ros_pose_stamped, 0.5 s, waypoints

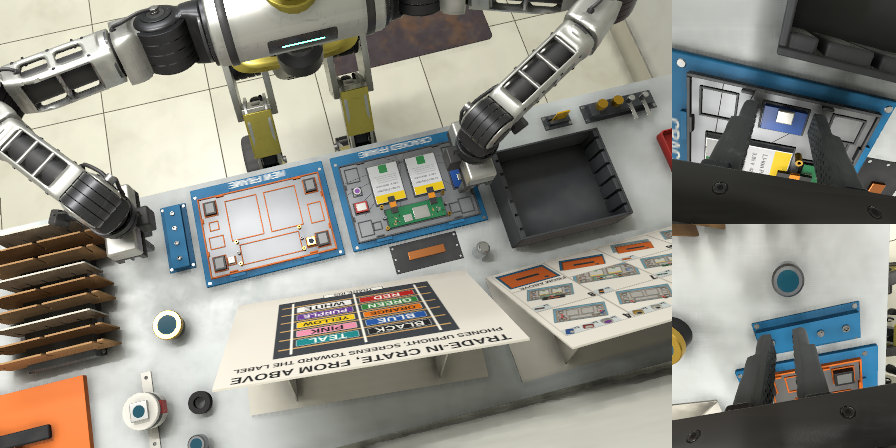R 340 -346 80, 0 0 -100, -100 0 0, 16. L 340 238 17, 0 0 -100, 100 -1 0, 44. Base. Camera 668 -67 989, -29 5 -96, 25 97 -2
right_pose: {position: {x: 0.3396, y: -0.3461, z: 0.0796}, orientation: {x: -0.706, y: 0.709, z: 0.000, w: 0.001}}
right_gripper: {position: 0.0163}
left_pose: {position: {x: 0.3401, y: 0.2376, z: 0.0165}, orientation: {x: 0.709, y: 0.705, z: 0.002, w: 0.000}}
left_gripper: {position: 0.0442}
base: {forward: 0.0000, left: 0.0000, turn_left: 0.000}

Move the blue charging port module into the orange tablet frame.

right_pose: {position: {x: 0.3396, y: -0.3460, z: 0.0798}, orientation: {x: -0.706, y: 0.709, z: 0.000, w: 0.001}}
left_pose: {position: {x: 0.3400, y: 0.2368, z: 0.0130}, orientation: {x: 0.709, y: 0.705, z: 0.002, w: 0.000}}
left_gripper: {position: 0.0322}
base: {forward: -0.0001, left: 0.0000, turn_left: 0.000}
